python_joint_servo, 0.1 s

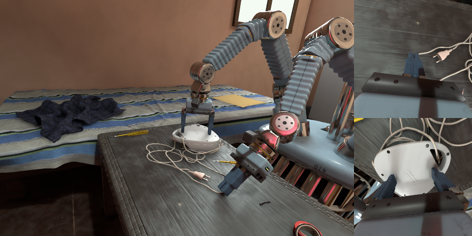R joints -29 39 -38 97 4 49 117, 545 -213 457, 0 0 -100, 86 -51 0, 94. L joints -55 62 -55 113 144 20 62, 630 75 418, 70 -6 -71, -9 -100 0, 3. Torso joints 154. Camera 964 404 763, -44 -83 -33, -89 45 6
right.servo_j([-0.511, 0.686, -0.663, 1.695, 0.066, 0.862, 2.035])
right.gripper.move(0.094)
left.servo_j([-0.966, 1.086, -0.965, 1.964, 2.513, 0.356, 1.080])
left.gripper.move(0.003)
torso.move(0.154)

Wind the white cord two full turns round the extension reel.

right.servo_j([-0.585, 0.728, -0.724, 1.712, 0.143, 0.845, 2.371])
left.servo_j([-0.965, 1.085, -0.963, 1.963, 2.510, 0.354, 1.081])
left.gripper.move(0.000)
torso.move(0.153)
